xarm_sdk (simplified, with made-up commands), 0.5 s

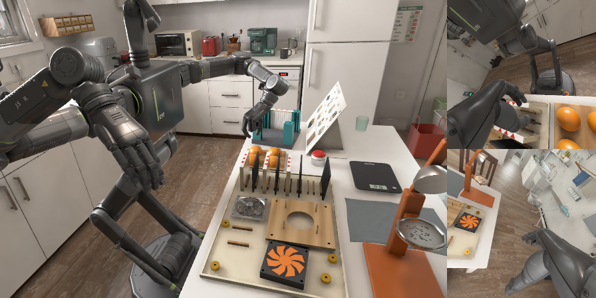R 275 -456 1159, 0 0 -100, 94 -35 0, 96, tips 15 -12 123, 21 106 124, 4 106 125, -13 107 122, -28 104 102. L 350 202 947, 1 0 -100, 77 64 0, 26, tips 15 -26 125, 24 -67 126, 7 -67 126, -10 -40 66, -21 -39 60. Base. Camera 600 -840 1452, -31 83 -47, 95 32 -6
right.set_servo_cartesian([275.3, -456.4, 1159.4, 179.9, 0.1, 69.8])
right.set_gripper_position(850)
right.move_thumb(14.9, -12.0, 123.1)
right.move_index(21.1, 105.6, 124.2)
right.move_middle(4.0, 106.3, 125.3)
right.move_ring(-12.5, 106.7, 121.6)
right.move_little(-28.1, 104.4, 102.2)
left.set_servo_cartesian([350.1, 202.4, 946.8, 179.8, 0.4, 129.9])
left.set_gripper_position(230)
left.move_thumb(14.6, -26.2, 124.9)
left.move_index(23.6, -67.1, 125.6)
left.move_middle(6.7, -67.2, 126.0)
left.move_ring(-9.9, -40.0, 66.1)
left.move_little(-21.0, -38.7, 59.7)
base.move(0.0, 0.0, 0.0)

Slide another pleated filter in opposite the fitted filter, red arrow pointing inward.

right.set_servo_cartesian([275.5, -456.6, 1159.1, 180.0, 0.1, 69.8])
left.set_servo_cartesian([344.9, 156.5, 942.8, 179.8, 0.3, 107.2])
left.set_gripper_position(234)
left.move_thumb(14.7, -25.4, 124.9)
left.move_ring(-9.9, -40.0, 66.0)
left.move_little(-20.7, -38.6, 59.8)
base.move(-0.1, 0.1, 0.0)
